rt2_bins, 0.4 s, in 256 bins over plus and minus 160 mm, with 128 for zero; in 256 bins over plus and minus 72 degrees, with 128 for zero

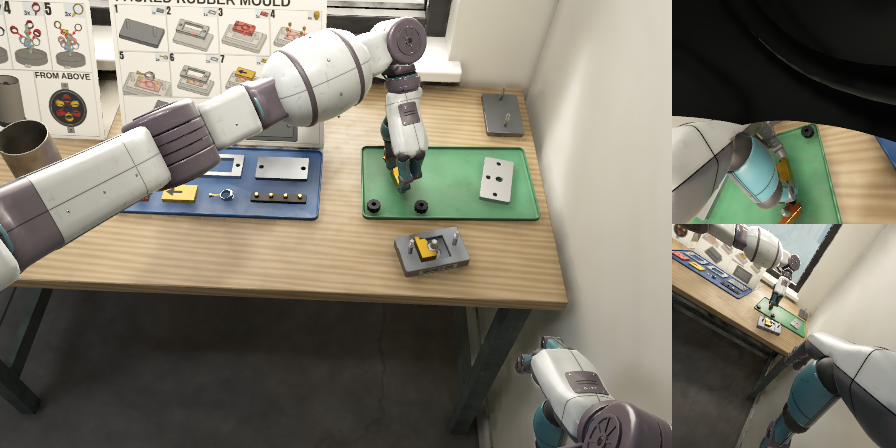R 738 199 176, 0 0 -100, 14 99 0, 119, tips 21 -14 152, 30 130 154, 6 130 155. L 635 738 31, -1 0 -100, -28 96 1, 24, tips 21 -26 153, 24 -87 155, 9 -53 86. Base. Camera 475 -55 916, 3 61 -79, 100 -4 1

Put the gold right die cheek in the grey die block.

0 128 128 128 128 128 128 0 128 128 128 128 128 128 128 128 128 132 122 168 128 128 143 236 128 128 128 128 128 128 128 128 125 128 128 128
